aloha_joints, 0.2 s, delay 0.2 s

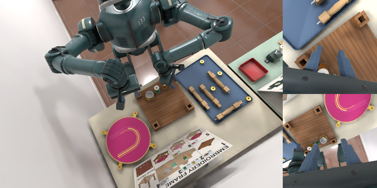R joints 125 19 -98 69 -60 104 -128, 489 -93 347, 0 0 -100, 0 -100 0, 48. L joints 100 30 -100 122 -98 97 -37, 388 130 108, 21 28 -94, 80 -60 1, 35. Torso joints 327. Base. Camera 785 -4 982, -42 -6 -91, 27 95 -18
[1.748, 0.531, -1.751, 2.123, -1.703, 1.698, -0.639, 0.32, 2.177, 0.328, -1.716, 1.212, -1.046, 1.821, -2.233, 0.44, 0.327, 0.000, 0.000, 0.000]

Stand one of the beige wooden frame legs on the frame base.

[1.752, 0.932, -1.858, 2.346, -1.998, 1.488, -1.334, 0.32, 2.176, 0.328, -1.716, 1.211, -1.046, 1.821, -2.234, 0.44, 0.327, 0.000, 0.000, 0.000]
